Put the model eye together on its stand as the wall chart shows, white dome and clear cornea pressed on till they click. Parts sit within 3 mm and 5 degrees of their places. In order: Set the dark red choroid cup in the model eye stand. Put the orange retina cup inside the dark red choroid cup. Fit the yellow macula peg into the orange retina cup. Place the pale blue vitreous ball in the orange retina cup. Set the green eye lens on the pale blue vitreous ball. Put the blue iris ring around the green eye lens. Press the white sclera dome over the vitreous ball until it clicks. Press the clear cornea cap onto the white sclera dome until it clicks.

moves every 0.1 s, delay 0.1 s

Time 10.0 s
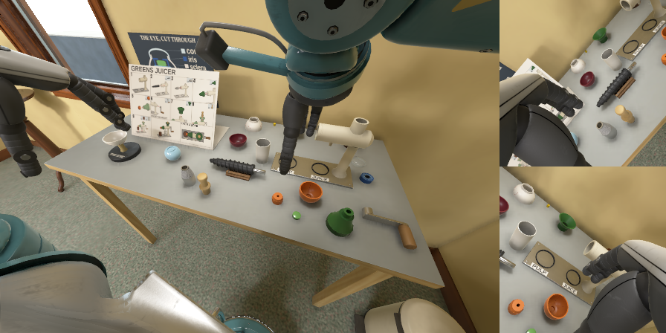C544 R521543309500600500546500589096t515488623i521606624m504606625e578501262 L440535301500600500454500411096t515512623i521394624m504394625e372527260

hold
R500497500 L500497500e500495496
R499490499e499491497 L499491499e499488492
R499482498e498483495 L499483498e498479490
R499476498e497478493 L499476498e498472492
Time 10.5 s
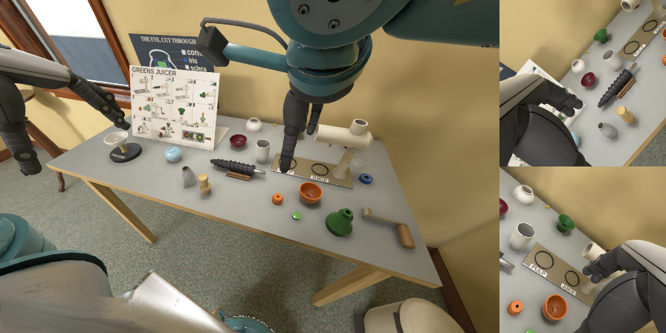C544 R521542310500600500546500589096t515488623i521606624m504606625e578502262 L441535301500600500454500411096t515512623i521394624m504394625e372527259

R500473499e497476492 L500473499e499470494
R501479500e498480494 L501479500501500500500e498476496
R501482501501500500500e499481495 L501482501e498478497
R500481501e498481495 L500481501e498476497
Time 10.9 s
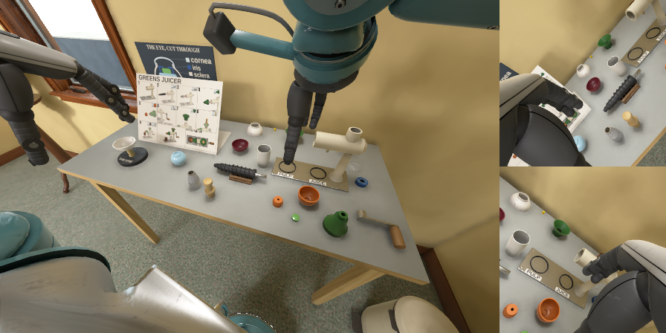C544 R522540312500600500546500589096t515488623i521606624m504606625e578501262 L442533304500600501454501411096t515512623i521394624m504394625e373524259

R500480500500500500500e498481496 L500480500e498475497
R500480501e498480496 L500479500e498474497
R501483501e498480496 L501482501499500500500e498475497
R501490501e499485497 L501489502e498480497
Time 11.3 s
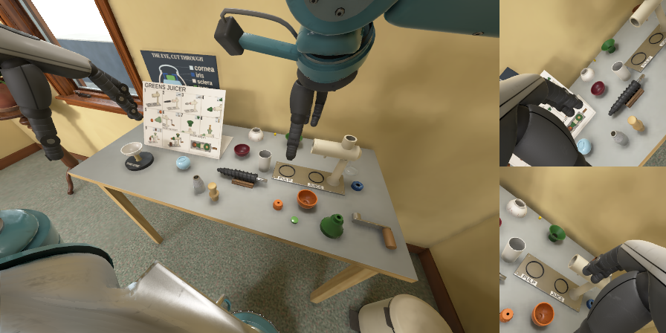C544 R524541316500600500546500589096t515488623i521606624m504606625e579502263 L444534307500600501454501411096t515512623i521394624m504394625e374523261

hold
R500500501
hold
hold
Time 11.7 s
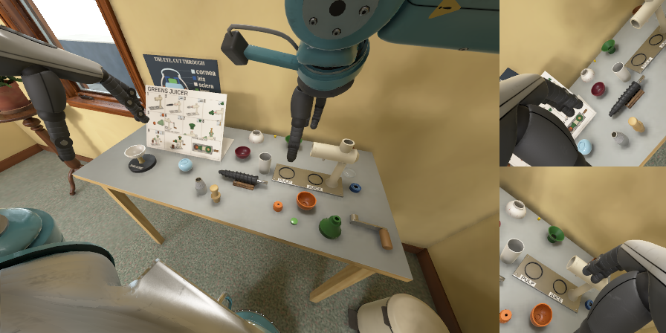C544 R525543317500600500546500589096t515488623i521606624m504606625e580502264 L445536308500600500454500411096t515512623i521394624m504394625e374521261

hold
R500504506500497500500 L501503506500503500500t500496501i500504501m500504500
R502511514500493500500 L503507515500506500500m500505500
R505520526499487500500 L506514527500508500500i500504501m500505500
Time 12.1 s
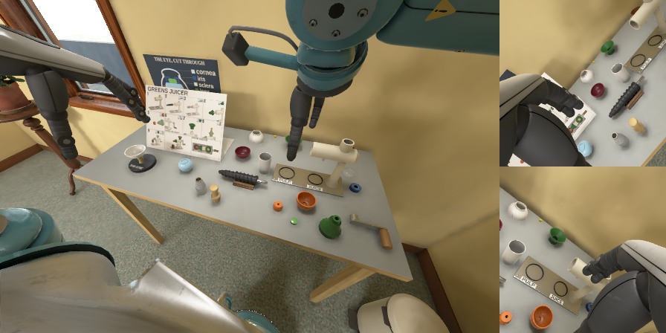C544 R525544319500600500544500590096t515488623i521606624m504606625e580502264 L445536310500600500451500413096t515510624i521397625m504396625e374522263

R508525535500482500500 L509520536500509500500t500495501i500503501m500501500
R514527541500478500500 L513525544500509500500t500499500i500501500m500501500
R521526544500476500500 L516529549501507500500m500501500
R532521543501475501500 L519533551501503500500t500501500
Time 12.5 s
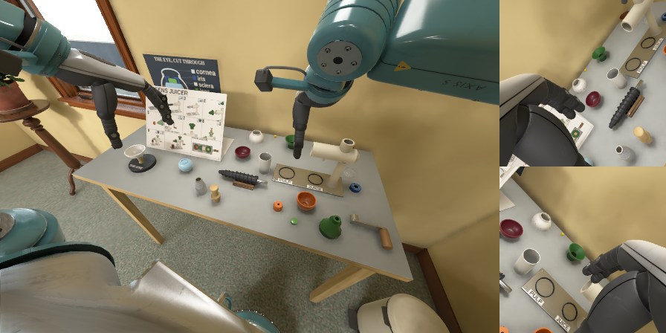C544 R529555333500600499517501598096t515488623i521606624m504606625e584511267 L449545326500600499441500419092t515506624i521400626m504399625e375524274

R542514538501477501500 L520534550501499500500
R554505524501485500500 L522535548501496500500
R560499508 L523536547501494500500
R559497486501502500500 L524537545501493500500
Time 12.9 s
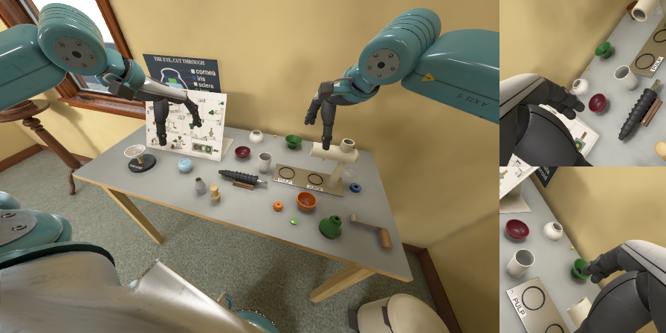C544 R548560346500600500491500600096t515488623i521606624m504606625e593522266 L458560347500600499442500418093t515507624i521400625m504399625e380531293

R553498468500508500500 L525538544501492500500
R545500454500508500500 L525539542501491500500e531536533
R536503447500505500500 L526539542501492500500e533532529
R528505447499502500500 L526538543501493500500
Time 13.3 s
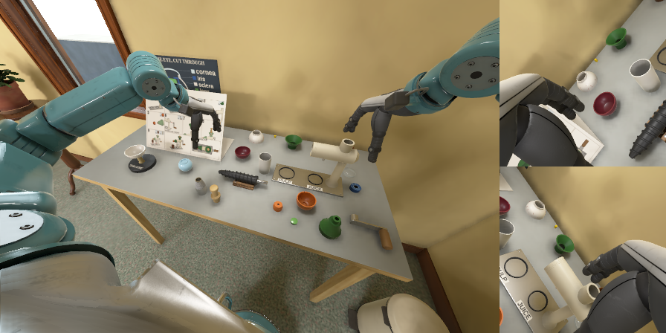C544 R569559332500600501499499600096t515488623i521606624m504606625e610523251 L468577365500600499452499412093t515507625i521400625m504400625e392548310

R521505453499499500500 L526538543501494500500
R513504465499498500500 L525538544501496500500
R507503476499498500500 L525538544501498500500
R503502488 L525537545
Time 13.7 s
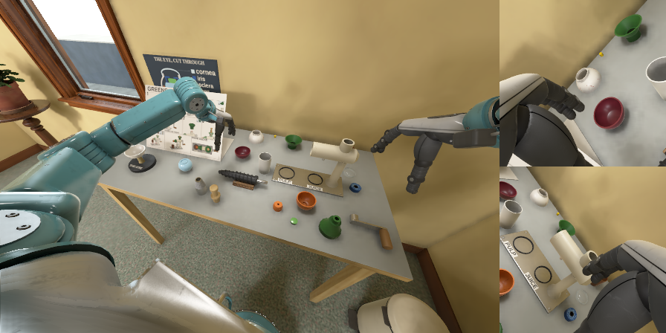C544 R577561314500600501498499600096t515488623i521606624m504606625e622525234 L479592384500600499457499410093t515507625i521400625m504400625e408560321

L525536545501499500500
L522533541
L519528536502500500500
L513520526
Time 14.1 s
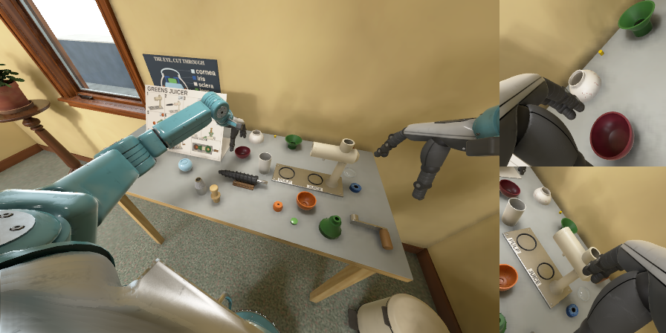C544 R578562312500600500497500600096t515488623i521606624m504606625e623526231 L489607401500600499458499409093t515507625i521400625m504400625e427567326

L508512517501501500500
L504505509
hold
hold
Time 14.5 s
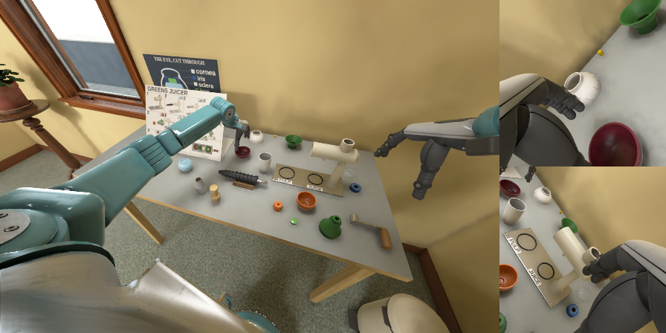C544 R578562312500600500497500600096t515488623i521606624m504606625e623526231 L492612407499600500457499410093t515507625i521400625m504400625e437567329

hold
L500506501
L500514501500500499500
L500524502
L500528502
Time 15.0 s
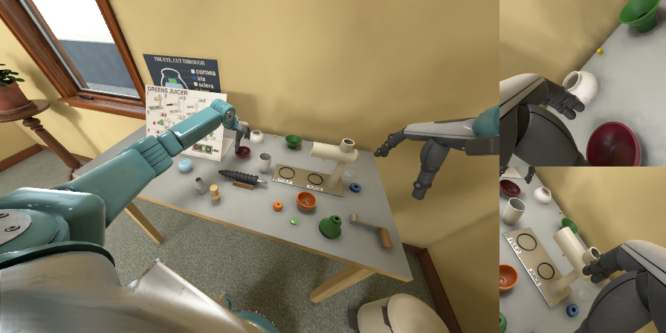C544 R578562312500600500497500600096t515488623i521606624m504606625e623526231 L492615408500600500457500410093t515507625i521400625m504400625e437568328

L500526501
L500518500
L500509500
hold
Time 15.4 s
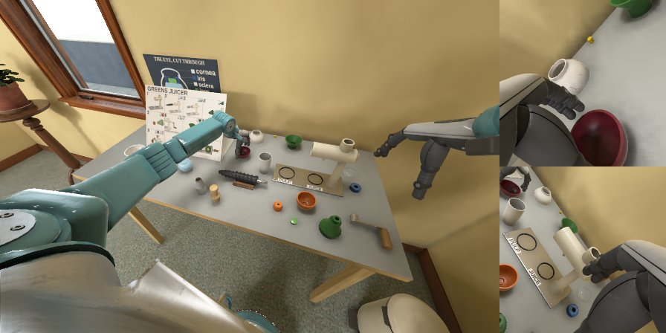C544 R578562312500600500497500600096t515488623i521606624m504606625e623526231 L492625408500600500457500410093t515507625i521400625m504400625e440572327

hold
hold
Lt500495500i500506500m500506500
Lt500489500i500511500m500511500
Lt500489500i500512500m500512500
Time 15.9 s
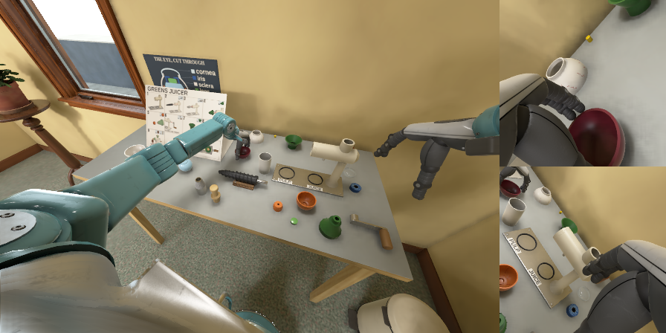C544 R578562312500600500497500600096t515488623i521606624m504606625e623526231 L492626408500600500457500410087t515504625i521403626m504403625e440572327

Lt500490500i500511500m500512500
Lt500491500i500505500m500505500
Lt499500500i500501500m500499500
Lt500495500i500503500m500500499
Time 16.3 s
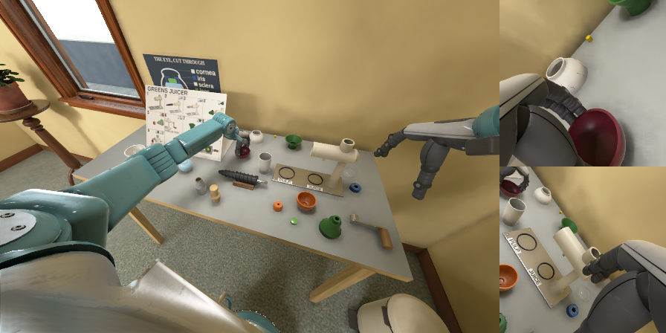C544 R578562312500600500497500600096t515488623i521606624m504606625e623526231 L492626408500600500457500410069t515496625i521412625m504413625e440572327

Lt500490500i500507500m500503499
Lt501486500i500509500m500505500
hold
Lt501486500i499510500m500506500
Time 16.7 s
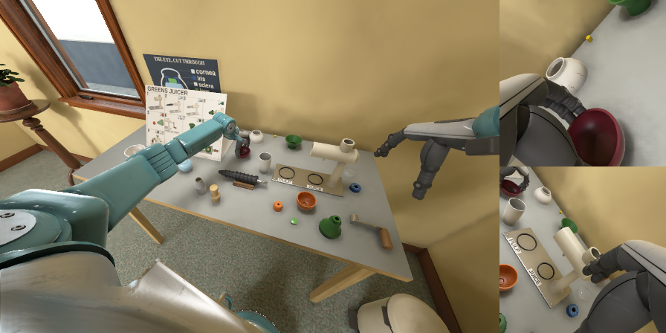C544 R578562312500600500497500600096t515488623i521606624m504606625e623526231 L492626408500600500457500410068t515495625i521412625m504412625e440572327

hold
hold
L500492500
L499482498500498500500e491492502
L497469489500495500500
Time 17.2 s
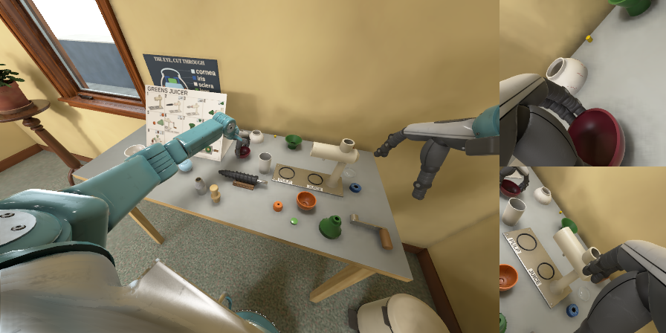C544 R578562312500600500497500600096t515488623i521606624m504606625e623526231 L492625408500600500457500410068t515495625i521412625m504413625e440572327

L492460479500491500500
L484455471500486500500
L475455467500483500500
L462461468499482500500
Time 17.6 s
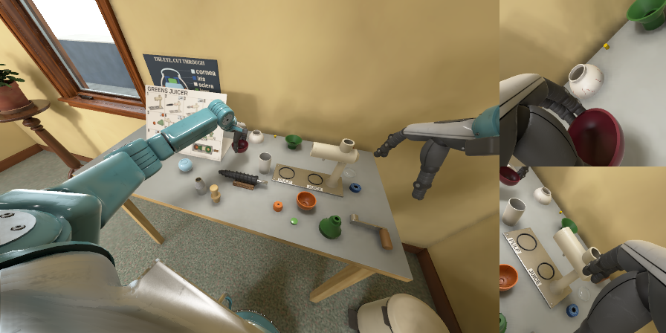C544 R578562312500600500497500600096t515488623i521606624m504606625e623526231 L489609400500600501469501405068t515495625i521412625m504413625e428568326

L451468474499482500500
L442478481499483500500
L437486488499485500500
L434491493499486501500e457477477
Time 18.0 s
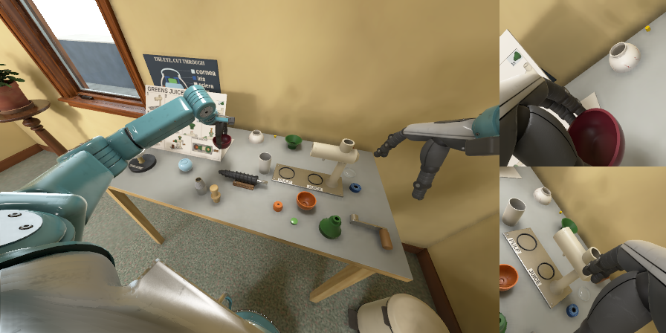C544 R578562312500600500497500600096t515488623i521606624m504606625e623526231 L469595389501600501494501400068t515495625i521412625m504413625e410563321

L433494496499487501500
L433497499500487500500
L433499501500487500500
L433500503499487501500
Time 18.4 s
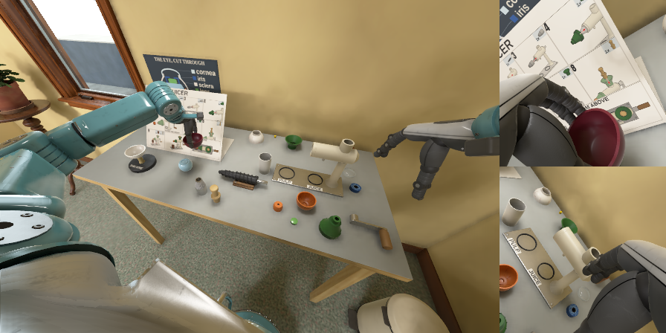C544 R578562313500600500497500600096t515488623i521606624m504606625e623526231 L441593387500600501514501401068t515495625i521412625m504413625e393553310

L434500505499487501500
L434501507500486500500
L434502509500486500500
L435505510500491501500
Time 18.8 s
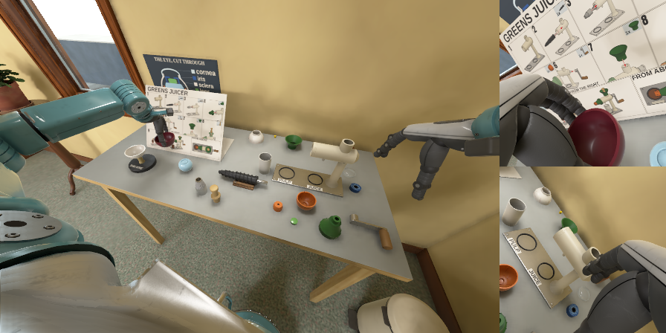C544 R578562313500600500497500600096t515488623i521606624m504606625e623526231 L413593389500600500533500406068t515495625i521412625m504413625e385542302

L436508510
L441510509500502501500
L448509507501505500500
L462507505501505500500
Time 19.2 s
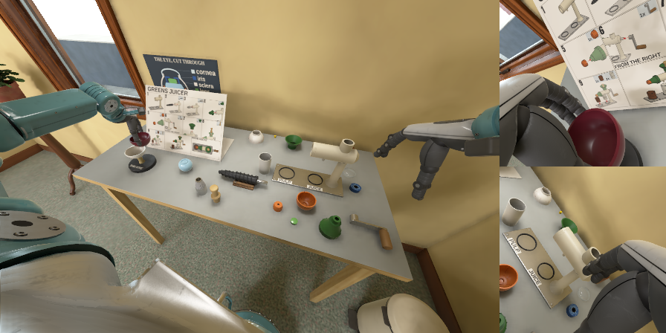C544 R578562313500600500497500600096t515488623i521606624m504606625e623526231 L386596393499600499539500408068t515495625i521412625m504413625e383539299

L475505503500504501500
L489503502500502501500
hold
hold
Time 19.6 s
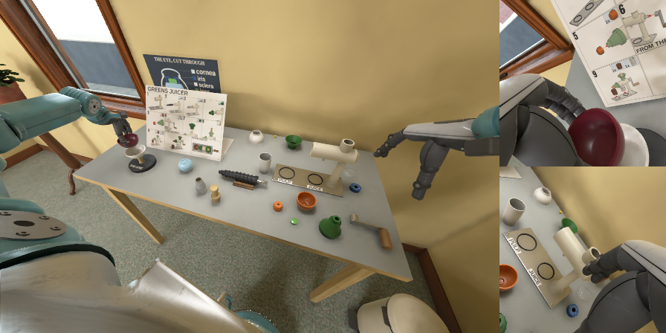C544 R578562313500600500497500600096t515488623i521606624m504606625e623526231 L374599395499600500534500406068t515495625i521412625m504413625e384540300

hold
L500507499
L501515499500500499500
L501524500
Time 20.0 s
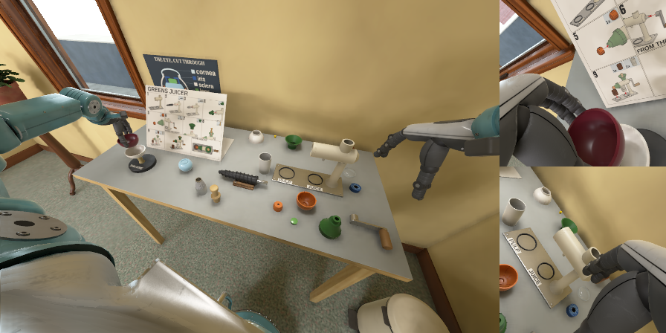C544 R578562313500600500497500600096t515488623i521606624m504606625e623526231 L374600395499600500534501406068t515495625i521412625m504413625e383540300

L501528500
L501524500
L500515500
L500507499
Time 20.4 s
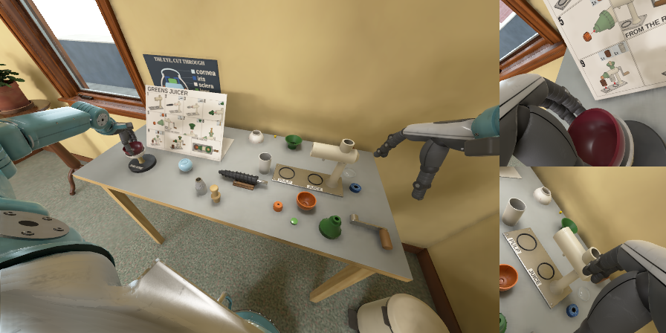C544 R578562313500600500497500600096t515488623i521606624m504606625e623526231 L375610395500600500534500406068t515495625i521412625m504413625e384544301

hold
L500502500
hold
hold
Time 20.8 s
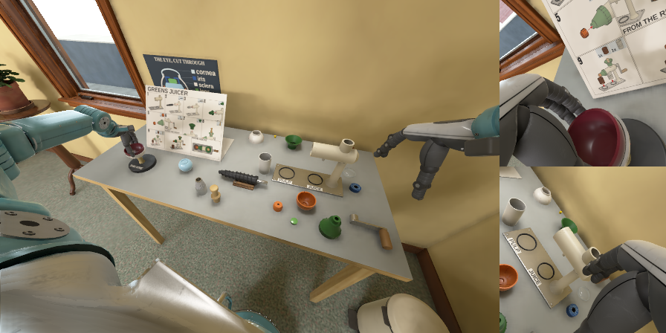C544 R578562313500600500497500600096t515488623i521606624m504606625e623526231 L375611395500600501534501406068t515495625i521412625m504413625e385545301

Lt501490500i500507500m500503500
Lt500497500i500502500m500501500
Lt500501500i500499500m500499500
Lt500501500i500498500
Lt500501500i500498500m500498500
Lt500502500i500498500m500497500
Lt500506500i500494500m500492500
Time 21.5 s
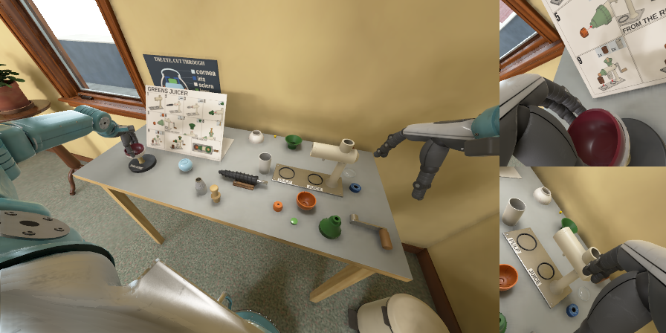C544 R578562313500600500497500600096t515488623i521606624m504606625e623526231 L375612395500600500534500406072t515498624i521410625m504411625e385545301

Lt500508500i500492500m500490500
L500500500i500493500m500494500
Lt500501500i500498500
Lt500498500
hold
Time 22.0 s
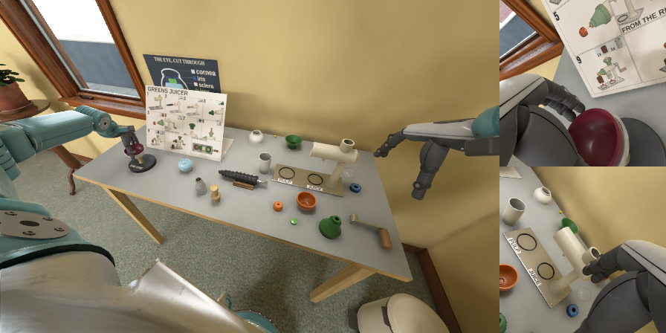C544 R578562313500600500497500600096t515488623i521606624m504606625e623526231 L375612395500600500534500406086t515503624i521403625m504403625e385545301

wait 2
L500491500t500499500
L502482499i500501500m500501500
L508473498500501500500
L518469495500503500500
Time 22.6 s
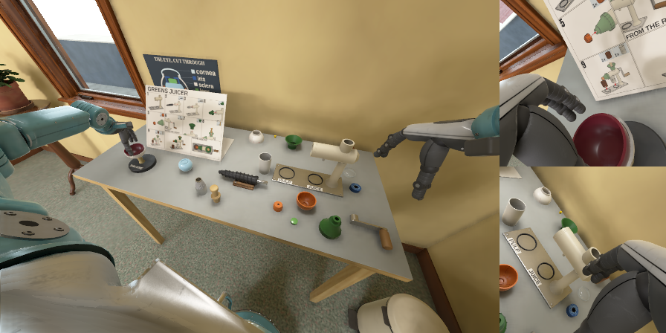C544 R578562313500600500497500600096t515488623i521606624m504606625e623526231 L375607394500600500534500406084t515502624i521403625m504403625e384543301

L533472491500508500500t500501500
L547479487500512500500
L557487483499515499500
L563493482499517499500e497492493
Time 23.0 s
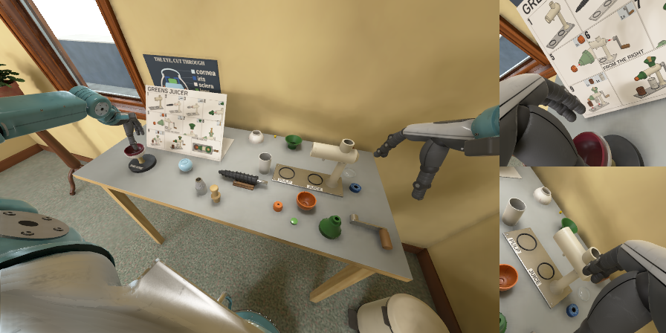C544 R578562313500600500497500600096t515488623i521606624m504606625e623526231 L391596390499600501521501402085t515503624i521404625m504403625e382534297

L565497482500518499500e499499498
L565498482500518499500e500504501
L565499482499517500500
L565499482499516500500
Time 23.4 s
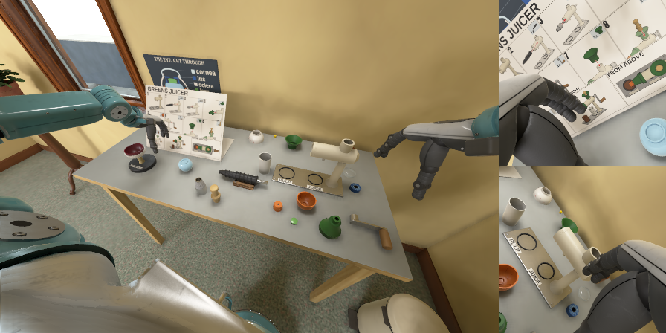C544 R578562313500600500497500600096t515488623i521606624m504606625e623526231 L418594382500600500496500400085t515503624i521404625m504403625e381532295

L565499482500516499500
L565498482500515499500
L565498482500514499500
L565499483499513500500
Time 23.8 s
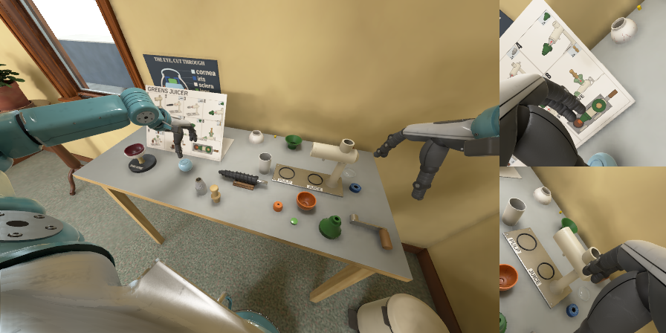C544 R578562313500600500497500600096t515488623i521606624m504606625e623526231 L446594375500600500473500404085t515503624i521404625m504403625e384541301

L564498483499512500500
L565498482500511499500
L564500481500511499500
L564503481500512500500
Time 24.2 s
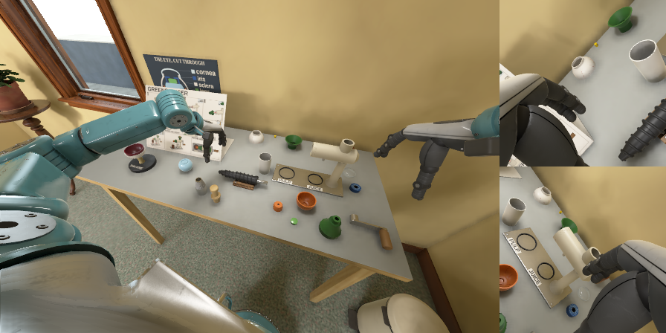C544 R578562313500600500497500600096t515488623i521606624m504606625e623526231 L474593367500600500457500410085t515503624i521404625m504403625e396557312

L564506480500512500500e546523523
L563508479500512500500e547519520
L562510479500513500500e547518516
L562513478500513500500e548517512
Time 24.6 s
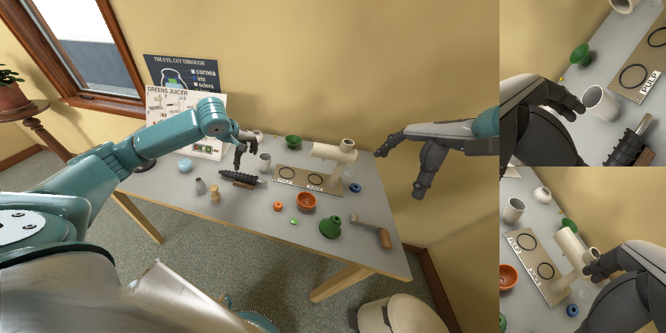C544 R578562312500600500497500600096t515488623i521606624m504606625e623526231 L500596358499600500442500419085t515503624i521404625m504403625e415567322

L561515477500514499500
L560517476500515499500
L560519476500515499500
L558520477500515500500
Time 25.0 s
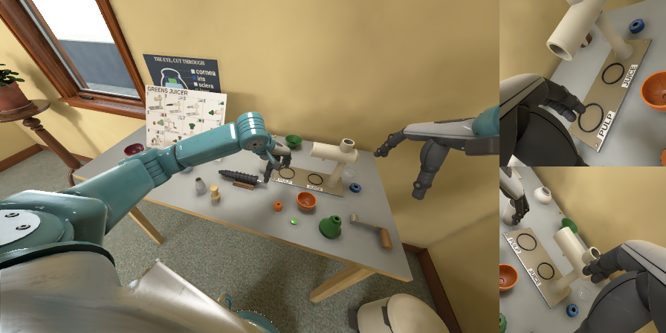C544 R578562312500600500497500600096t515488623i521606624m504606625e623526231 L527602348500600500426500433085t515503624i521404625m504403625e436574325

L553519478500514500500
L546518481500512499500
L534514486500509499500
L522509491500506499500
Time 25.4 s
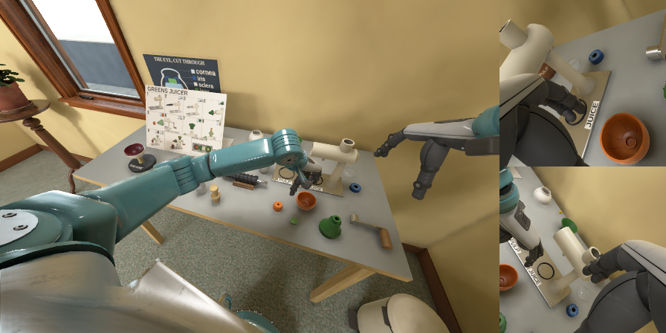C544 R578562312500600500497500600096t515488623i521606624m504606625e623526231 L548610340499600500414499448085t515503624i521404625m504403625e455578324

L510504495500503499500
L503501498
hold
L499500501500500500500
hold
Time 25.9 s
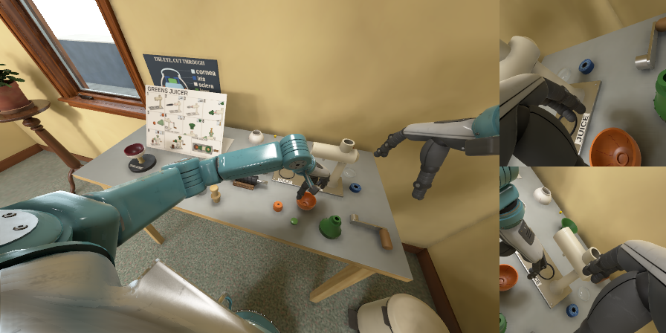C544 R578562312500600500497500600096t515488623i521606624m504606625e623526231 L552612338500600500412500452085t515503624i521404625m504403625e460579323

L500501500
L500505500
L500512501
L499521502
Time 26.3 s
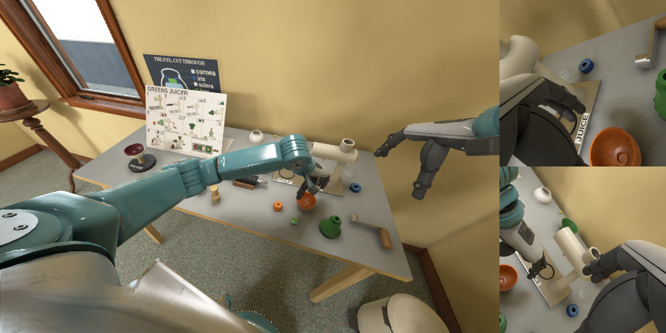C544 R578562312500600500497500600096t515488623i521606624m504606625e623526231 L552612338500600500412500452085t515503624i521404625m504403625e459579322

L499526502e496507496
L499524501
L499517500
L500509499
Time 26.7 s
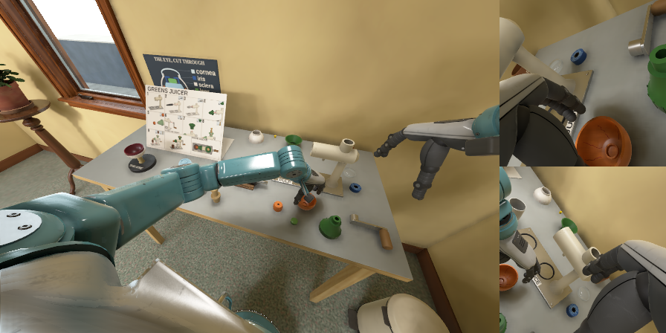C544 R578562312500600500497500600096t515488623i521606624m504606625e623526231 L552622339500600500412500452085t515503624i521404625m504403625e458582321

hold
hold
hold
Lt500495500i500505500m500506500
Lt500489500i500511500m500512500
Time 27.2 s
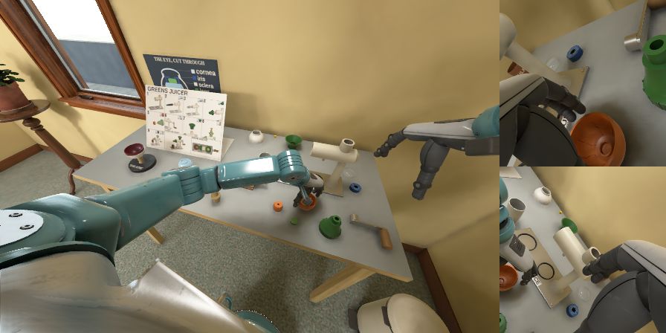C544 R578562312500600500497500600096t515488623i521606624m504606625e623526231 L552624339500600500412500452084t515503624i521404625m504404625e458583320

Lt500489500i500512500m500512500
Lt500489500i500512500m500512500
Lt500489500i500510500m500506500
Lt500499500i500501500m501500500
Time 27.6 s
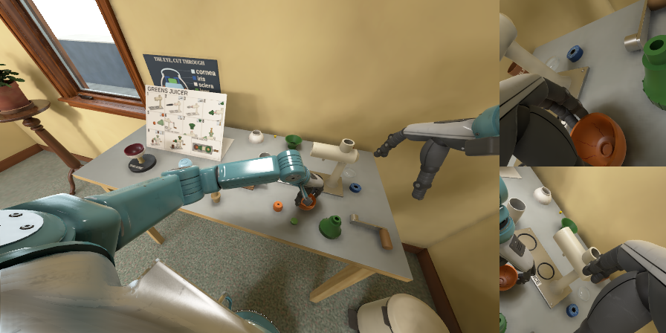C544 R578562312500600500497500600096t515488623i521606624m504606625e623526231 L552624339500600500412500452063t515494625i521416626m504417625e458583320

Lt500493500i500503500m501500500
Lt500487500i500507500m500502500
Lt501483499i499510499m500505499
hold
Lt501484499i499511499m500506499
hold
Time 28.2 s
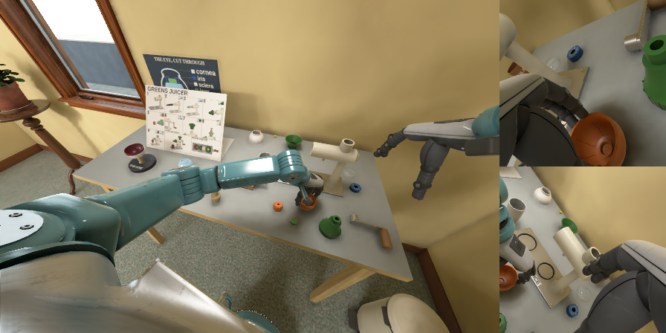C544 R578562312500600500497500600096t515488623i521606624m504606625e623526231 L552624339500600500412500452061t515492625i521416625m504416625e458583320

hold
L499492501
L496483502500499500500
L487474505501495500500
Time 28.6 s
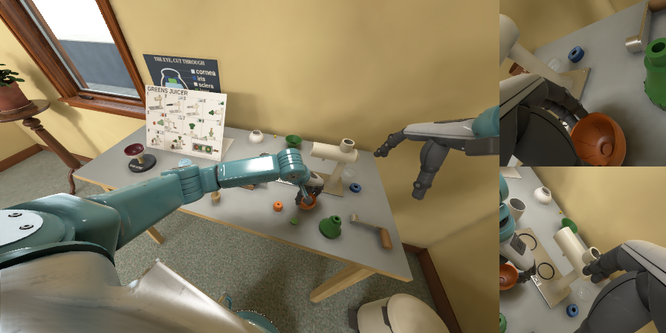C544 R578562312500600500497500600096t515488623i521606624m504606625e623526231 L551622339500600500412500452061t515492625i521416625m504417625e458583320

L475470509500491500500
L461467514500486500500
L451467518500483501500
L446469519500481501500
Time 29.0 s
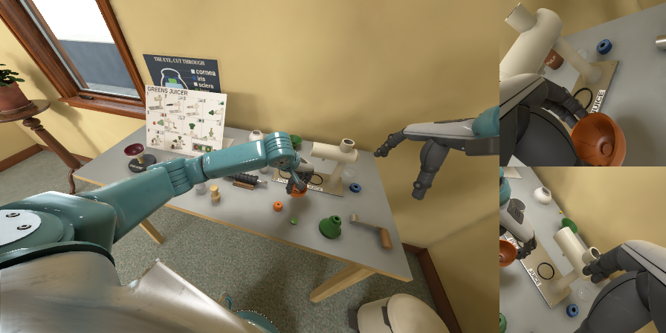C544 R578562312500600500497500600096t515488623i521606624m504606625e623526231 L539609343500600501421500439061t515492625i521416625m504417625e450579323

L443472519499481500500e459486504
L441477519499482500500e456485501
L440480519500482501500e455485497
L438484518500482501500e455485493
